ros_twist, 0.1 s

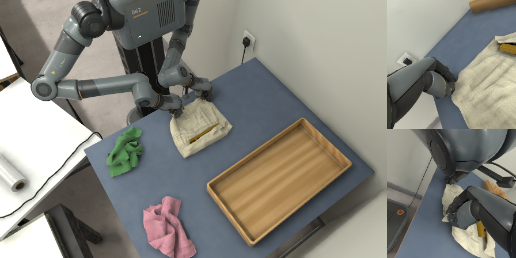R 319 -62 847, 0 4 -100, 24 97 4, 0, tips 15 43 121, 24 54 124, 6 56 124, -13 50 121. L 319 99 824, 1 4 -100, -22 -98 -4, 0, tips 17 -50 119, 25 -61 125, 6 -52 121, -13 -54 121. Base. Camera 984 -365 1938, -43 26 -87, 54 84 -1

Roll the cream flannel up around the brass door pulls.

right_twist: {linear: {x: 0.038, y: -0.016, z: 0.045}, angular: {x: -0.04, y: -0.01, z: -0.04}}
right_gripper: {position: 0.000}
right_thumb: {thumb_x: 0.000, thumb_y: 0.000, thumb_z: 0.000}
right_index: {index_x: 0.000, index_y: 0.000, index_z: 0.000}
right_middle: {middle_x: 0.000, middle_y: 0.000, middle_z: 0.000}
right_ring: {ring_x: 0.000, ring_y: 0.000, ring_z: 0.000}
left_twist: {linear: {x: 0.050, y: -0.010, z: 0.109}, angular: {x: -0.03, y: -0.02, z: -0.42}}
left_gripper: {position: 0.000}
left_thumb: {thumb_x: 0.000, thumb_y: 0.000, thumb_z: 0.000}
left_index: {index_x: 0.000, index_y: 0.000, index_z: 0.000}
left_middle: {middle_x: 0.000, middle_y: 0.000, middle_z: 0.000}
left_ring: {ring_x: 0.000, ring_y: 0.000, ring_z: 0.000}
cmd_vel: {linear: {x: 0.000, y: 0.000}, angular: {z: 0.00}}
